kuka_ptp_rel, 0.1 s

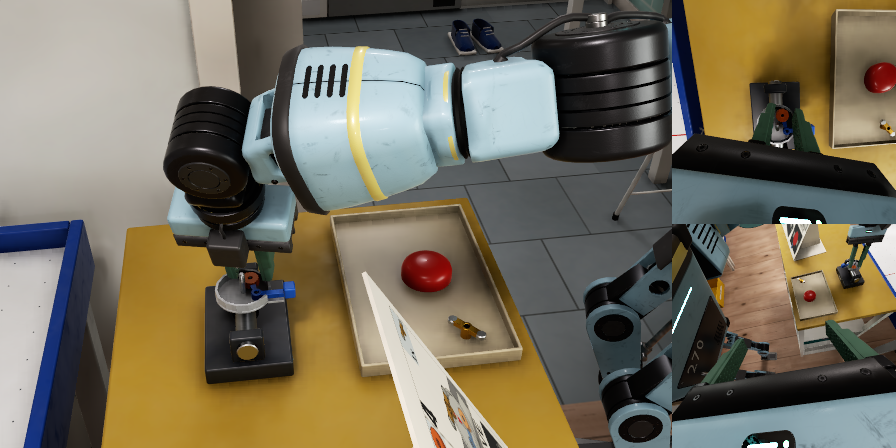R joints 98 28 -37 114 -69 90 -16, 382 -39 1194, -16 74 -65, 97 23 2, 110. L joints -56 136 61 53 -49 77 -91, 615 390 938, -1 -35 -94, -100 2 0, 25. Torso joints 430. Base. Camera 451 1025 1488, 9 -79 -61, -99 -10 -1

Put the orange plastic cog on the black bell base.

L: PTP_REL {A1 0.62, A2 -0.11, A3 -0.09, A4 0.24, A5 0.00, A6 0.40, A7 0.26}
L: GRIP(32.0)
